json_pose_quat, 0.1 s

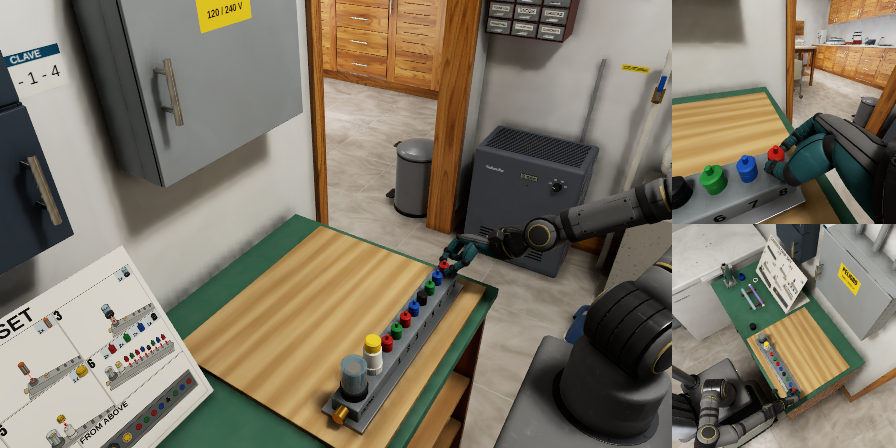R 400 -181 887, 44 54 -71, 76 -65 -3, 7, tips 16 25 104, 13 50 105, 6 38 53. Base. Camera 113 639 1579, 47 -68 -57, -83 -55 -2
{"arm": {"position": [0.400, -0.181, 0.887], "rotation": [0.169, -0.843, -0.382, -0.339], "gripper": 0.007, "thumb": [0.016, 0.025, 0.104], "index": [0.013, 0.050, 0.105], "middle": [0.006, 0.038, 0.053]}, "base": [0.000, 0.000, 0.000]}

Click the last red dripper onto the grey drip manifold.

{"arm": {"position": [0.399, -0.180, 0.877], "rotation": [0.171, -0.844, -0.381, -0.337], "gripper": 0.000, "thumb": [0.017, 0.057, 0.088], "index": [0.020, 0.019, 0.086], "middle": [0.006, 0.038, 0.052]}}
